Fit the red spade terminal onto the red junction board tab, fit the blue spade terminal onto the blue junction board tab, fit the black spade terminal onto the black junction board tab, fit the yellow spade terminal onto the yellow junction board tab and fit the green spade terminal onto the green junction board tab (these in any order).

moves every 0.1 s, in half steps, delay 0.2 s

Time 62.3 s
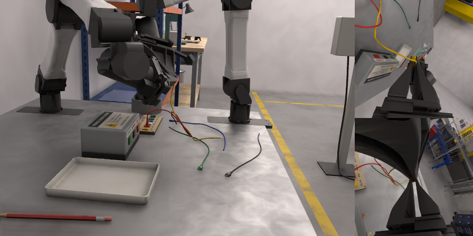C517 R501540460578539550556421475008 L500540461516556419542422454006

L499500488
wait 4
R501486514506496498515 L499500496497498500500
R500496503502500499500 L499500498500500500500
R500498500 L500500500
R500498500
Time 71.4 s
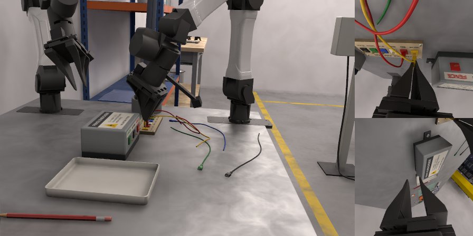C517 R442549465528582450595468501023 L482571475451584522464503407004

L570570522509496463500
L547550515506498475500
L526534505502498486500
L507518502501500494500
L485494491495500506500
L469474483492500516500
L471472485492502516500
hold
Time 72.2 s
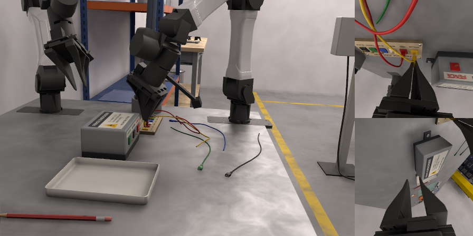C517 R442549465528582450595468501023 L480569474447582520464500407004

hold
hold
L495492496500500503500
L499496498500500500500
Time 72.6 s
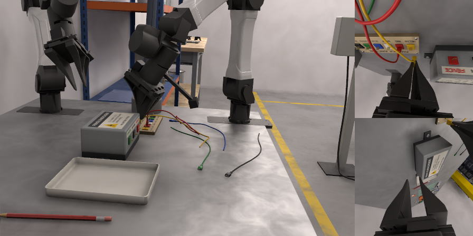C517 R442549465528582450595468501023 L478568473444581520463497407004

L504494505503502490500
L510488507504500482500
L519488508
L525492509
hold
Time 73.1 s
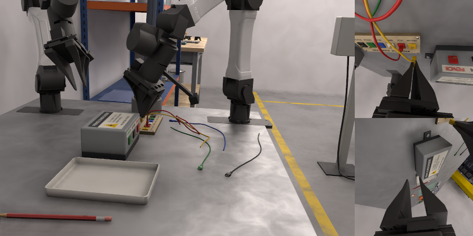C517 R442549465528582450595468501023 L481566474450584521463502407004

L508496501499500498500
hold
hold
L503498500
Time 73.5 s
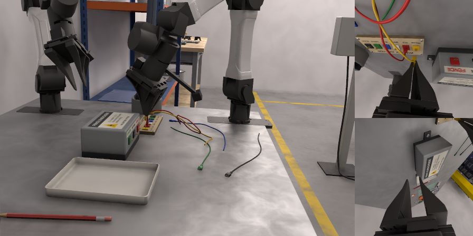C517 R442549465528582450595468501023 L482566475451585522463503407004

hold
hold
L502512496499498498500
L504522495499496498500
L504522495
